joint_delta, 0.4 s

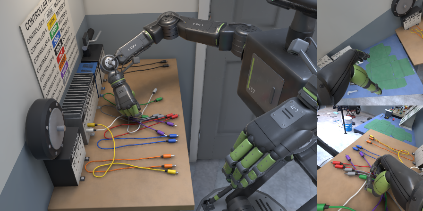R joints 89 52 -107 74 -41 78 115, 435 -256 896, -42 4 -91, 11 99 0, 8, tips 17 31 107, 18 63 108, 7 44 74, -10 40 66, -21 39 60. L joints 23 119 18 118 116 -79 34, 329 333 1232, 0 0 -100, -100 0 0, 96, tips 15 12 123, 21 -106 124, 4 -106 125, -13 -107 122, -28 -104 102. Torso joints 403. Base. Camera 579 612 1634, -19 -76 -63, -96 26 -2

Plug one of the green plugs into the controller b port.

R472498494521482497455501t500500500i499500500m500500500r500500499l500500500 Lt500500500 B500500500
